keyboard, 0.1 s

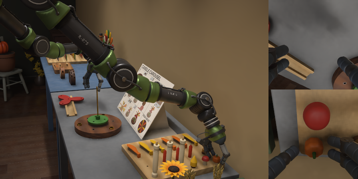R 353 637 1079, 20 97 13, -52 -1 85, 43, tips 0 -30 146, 12 29 146, -12 30 146. L -220 555 1673, -6 99 -12, 79 -3 -61, 75, tips 0 47 145, 12 -46 147, -12 -45 147. Base. Camera 685, 1 32 95, 100 -3 0

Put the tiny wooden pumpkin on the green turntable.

R> x9 index 0 -1 0
